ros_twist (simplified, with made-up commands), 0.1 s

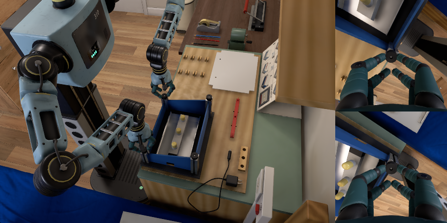R 283 -171 920, 0 0 -100, -87 -50 0, 19, tips 19 -17 131, 19 18 131, -19 8 127, -19 -8 127. L 285 109 920, 0 0 -100, -88 -48 0, 19, tips 18 17 131, 19 -18 131, -19 -9 129, -19 10 129. Base. Camera 588 -615 1793, -23 56 -79, 96 27 -9

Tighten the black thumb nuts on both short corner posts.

right_twist: {linear: {x: 0.027, y: -0.003, z: 0.000}, angular: {x: -0.03, y: -0.04, z: -1.95}}
right_gripper: {position: 0.004}
right_thumb: {thumb_x: 0.000, thumb_y: 0.000, thumb_z: 0.000}
right_index: {index_x: 0.000, index_y: 0.011, index_z: 0.010}
right_middle: {middle_x: 0.000, middle_y: 0.018, middle_z: 0.010}
right_ring: {ring_x: 0.000, ring_y: -0.004, ring_z: 0.010}
left_twist: {linear: {x: 0.040, y: -0.008, z: -0.002}, angular: {x: -0.02, y: -0.02, z: -2.11}}
left_gripper: {position: 0.004}
left_thumb: {thumb_x: 0.000, thumb_y: 0.018, thumb_z: 0.008}
left_index: {index_x: 0.000, index_y: -0.026, index_z: 0.008}
left_middle: {middle_x: 0.000, middle_y: -0.014, middle_z: 0.011}
left_ring: {ring_x: 0.000, ring_y: 0.024, ring_z: 0.010}
cmd_vel: {linear: {x: 0.000, y: 0.000}, angular: {z: 0.00}}
